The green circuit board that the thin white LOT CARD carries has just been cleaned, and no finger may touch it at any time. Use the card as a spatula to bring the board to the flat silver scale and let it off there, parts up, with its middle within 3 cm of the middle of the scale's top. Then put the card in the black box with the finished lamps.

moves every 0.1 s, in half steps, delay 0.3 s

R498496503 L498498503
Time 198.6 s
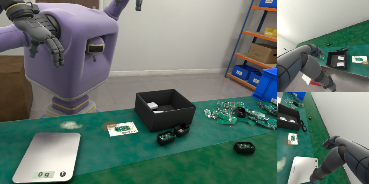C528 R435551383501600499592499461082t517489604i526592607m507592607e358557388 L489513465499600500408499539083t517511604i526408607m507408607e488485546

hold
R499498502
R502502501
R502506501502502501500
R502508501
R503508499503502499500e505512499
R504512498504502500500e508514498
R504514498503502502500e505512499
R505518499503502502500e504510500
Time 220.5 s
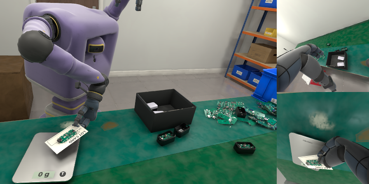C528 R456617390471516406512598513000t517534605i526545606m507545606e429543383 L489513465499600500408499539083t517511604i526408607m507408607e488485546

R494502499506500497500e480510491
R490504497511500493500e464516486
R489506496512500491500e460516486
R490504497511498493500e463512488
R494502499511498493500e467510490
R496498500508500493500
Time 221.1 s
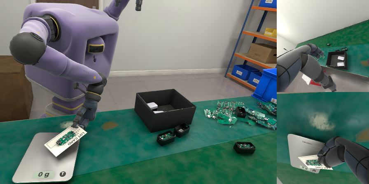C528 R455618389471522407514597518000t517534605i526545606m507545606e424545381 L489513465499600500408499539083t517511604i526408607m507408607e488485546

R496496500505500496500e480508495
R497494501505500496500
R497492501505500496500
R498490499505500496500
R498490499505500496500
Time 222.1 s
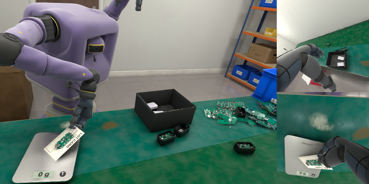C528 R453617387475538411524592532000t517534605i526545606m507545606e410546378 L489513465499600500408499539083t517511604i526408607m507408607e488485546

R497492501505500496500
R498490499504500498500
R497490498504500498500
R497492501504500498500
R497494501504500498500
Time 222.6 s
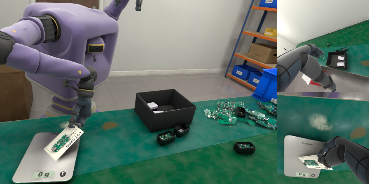C528 R452616387477543413528589536000t517534605i526545606m507545606e405546377 L489513465499600500408499539083t517511604i526408607m507408607e488485546

R499494502
hold
hold
hold
R500498504
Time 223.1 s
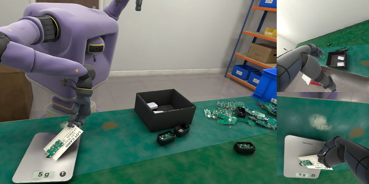C528 R452615386478546414529587539000t517534605i526545606m507545606e402545377 L489513465499600500408499539083t517511604i526408607m507408607e488485546

R502498508
R508496514
R512496519
R517498526
R522498531
R524496534
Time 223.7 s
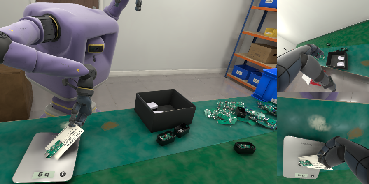C528 R453615387478546414529587539000t517534605i526545606m507545606e404545377 L489513465499600500408499539083t517511604i526408607m507408607e488485546

R525492537
R527484538500498500500
R528474536500494500500e544484511
R526464531500484500500
R526458527500474500500
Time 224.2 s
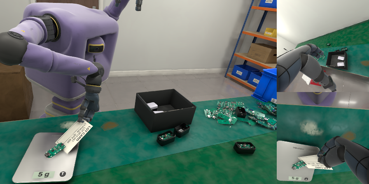C528 R459614396477546414529587539000t517534605i526545606m507545606e415545379 L489513465499600500408499539083t517511604i526408607m507408607e488485546

R526456524500468500500
R525456521500466500500
R523454520500464500500
R524454518500464500500
R524456518500464500500
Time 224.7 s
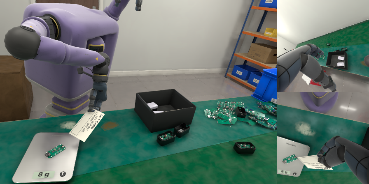C528 R467607403490546412523587543000t517534605i526545606m507545606e422540381 L489513465499600500408499539083t517511604i526408607m507408607e488485546

R524456518500464500500
R524456518500462500500
R524456518500462500500e491476500
R529462521502464501500e501478505
R536470525502464501500e509482508
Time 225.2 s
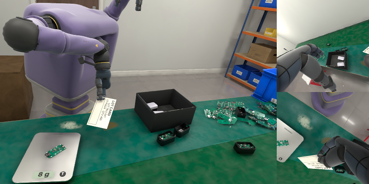C528 R475594408524546414505587548000t517534605i526545606m507545606e422535381 L489513465499600500408499539083t517511604i526408607m507408607e488485546

R543480529501464498500
R550490533501464498500
R555496536500462500500
R557498537500462500500
R555498536500464500500
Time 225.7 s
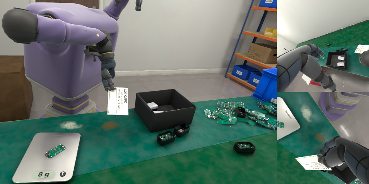C528 R485585415552546429488587548000t517535605i526545606m507545606e422529383 L488513465499600500408499539083t517511604i526408607m507408607e488484546

R555496536500464500500
R558496535501462498500
R558498535501462498500
R556498534500464500500
R558496535500464500500
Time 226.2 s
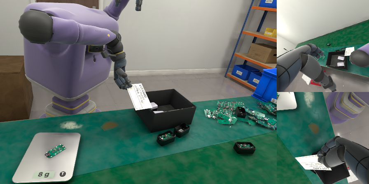C528 R502585425574547451472587541000t517535605i526545606m507545606e431530386 L489513465499600500408499539083t517511604i526408607m507408607e488485546

R558498535500462500500e535500523
R558498535500462500500
R558496535501464498500
R558496535501464498500
R555496533500464500500
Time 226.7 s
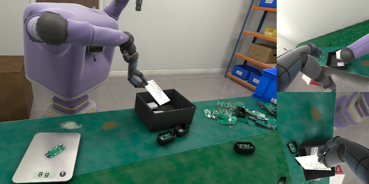C528 R519585435586547480459587529000t517535605i526545606m507545606e440530391 L489513465499600500408499539083t517511604i526408607m507408607e488485546

R551498531500468500500
R539496525499476497500
R523498516498484499500
R509496508500492500500
hold
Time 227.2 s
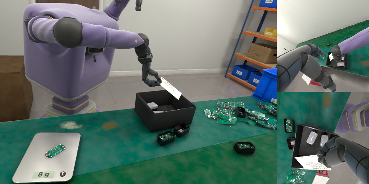C528 R535585445588547510452586514000t517535605i526545606m507545606e450534398 L489513465499600500408499539083t517511604i526408607m507408607e488485546

hold
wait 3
R497498501
hold
hold
R499498502
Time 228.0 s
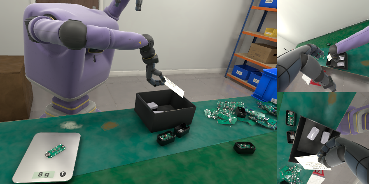C528 R538585447587547516451587511000t517535605i526545606m507545606e452535400 L489513465499600500408499539083t517511604i526408607m507408607e488485546

hold
R499498502
R502504501500498504500
R505512499503498511500
R511522497505498519500
R515530495506496526500
R516536496508494530500
R519536495510494531500
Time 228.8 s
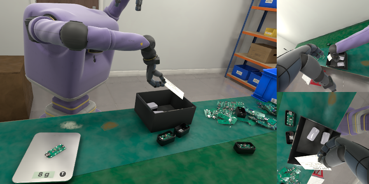C528 R539587446585550518448584511000t517535605i526545606m507545606e453536401 L489513465499600500408499539083t517511604i526408607m507408607e488485546

R519536495508496530500
R516536496506496529500
R513534498506496522500
R509530500504498514500
R503524502e517534535
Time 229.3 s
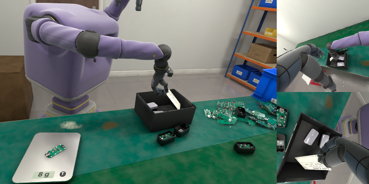C528 R544598444567570526426566514000t517535605i526545606m507545606e463544412 L489513465499600500408499539083t517511604i526408607m507408607e488485546

R501522503e507540520
R499518502e503536515
R498510503e504528514
R497502501e504518509
Re503508506
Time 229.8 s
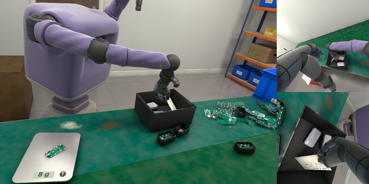C528 R546607444557576530418555515000t517535605i526545606m507545606e468553422 L489513465499600500408499539083t517511604i526408607m507408607e488485546

R497496501
hold
hold
hold
Rt501509497i500493497m500496498
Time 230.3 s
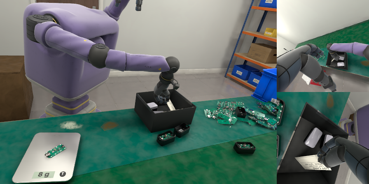C528 R546608444557576530418556515000t517535605i526545606m507545606e468557423 L489513465499600500408499539083t517511604i526408607m507408607e488485546

Rt499500500i500501500m500501500
R495494501t500498500i500502500m500502500
R493492500t500496500i500504500m500504500
R494492499t500490500i500511500m500511500
R494492499t500485500i500515500m500515500
R491488500t500488500
R488486498
R486484497
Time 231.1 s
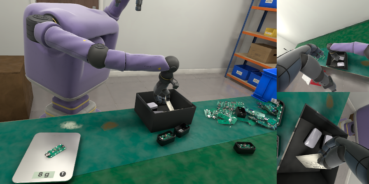C528 R546608444557576530418556515002t517531605i526549606m507549606e468557422 L489513465499600500408499539083t517511604i526408607m507408607e488485546

R486482497
R487482495
R486484497
R488486498
R491488500
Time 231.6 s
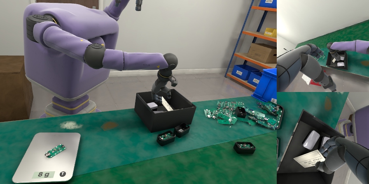C528 R544605443558576530418556515029t517518605i526563606m507563606e466556418 L489513465499600500408499539083t517511604i526408607m507408607e488485546

R491484500
R488474500
R482458503
R476442505e492472482
R475436504502500501500e490468481
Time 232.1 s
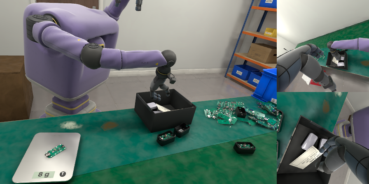C528 R541601442558576529418556515029t517518605i526563606m507563606e464555414 L489513465499600500408499539083t517511604i526408607m507408607e488485546

R475438504
R479452504
R486468504
R492486502
hold
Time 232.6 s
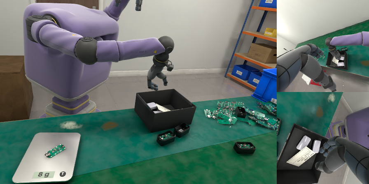C528 R536589442557576530418556515029t517518605i526563606m507563606e461549408 L489513465499600500408499539083t517511604i526408607m507408607e488485546

hold
hold
hold
hold
hold
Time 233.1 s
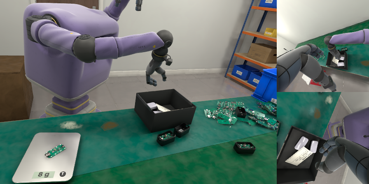C528 R534583442557576530418555515029t517518605i526563606m507563606e460547407 L489513465499600500408499539083t517511604i526408607m507408607e488485546

hold
hold
hold
hold
hold
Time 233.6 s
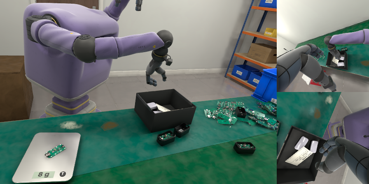C528 R534583442557576530418555515029t517518605i526563606m507563606e460547407 L489513465499600500408499539083t517511604i526408607m507408607e488485546

done
